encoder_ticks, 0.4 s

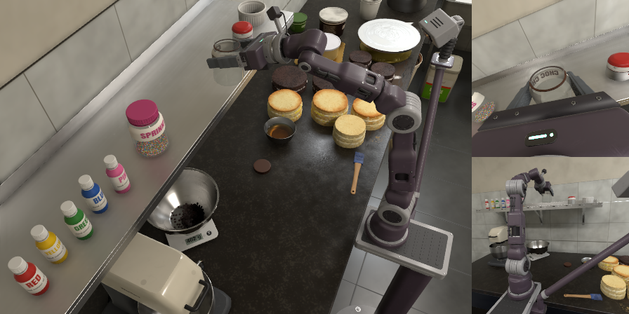R joints 3 6 14 65 -17 41 22, 632 -7 1480, 94 -1 -35, -5 -99 -9, 79. Camera 174 739 2071, 34 -57 -75, -89 -45 -6
2084,2116,2205,2790,1851,2513,2295,79

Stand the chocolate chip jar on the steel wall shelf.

2065,2227,2206,2703,1786,2480,2270,73
